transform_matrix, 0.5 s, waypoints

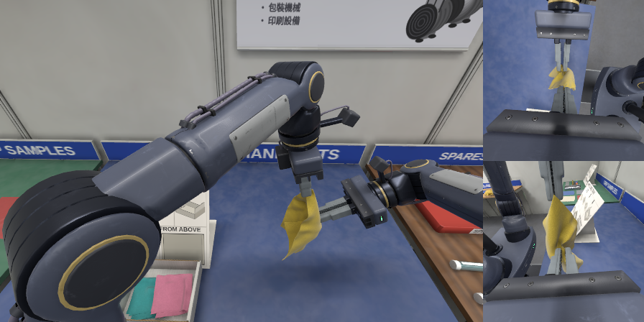R 406 -191 1089, -7 90 -44, 100 7 0, 8. L 398 -134 1180, 0 -24 -97, -100 -2 1, 1. Base. Camera 59 -2 1512, 80 0 -61, 0 -100 0
right matrix: -0.028 0.997 -0.069 0.406 0.436 0.074 0.897 -0.191 0.899 -0.005 -0.437 1.089; gripper: 0.008
left matrix: 0.018 -1.000 -0.002 0.398 -0.970 -0.017 -0.242 -0.134 0.242 0.006 -0.970 1.180; gripper: 0.001
base: 0.000 0.000 0.000

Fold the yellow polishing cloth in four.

right matrix: -0.019 0.999 -0.051 0.398 0.406 0.054 0.912 -0.180 0.913 -0.003 -0.407 1.092; gripper: 0.030
left matrix: 0.006 -1.000 -0.001 0.391 -0.967 -0.005 -0.254 -0.126 0.254 0.002 -0.967 1.188; gripper: 0.000
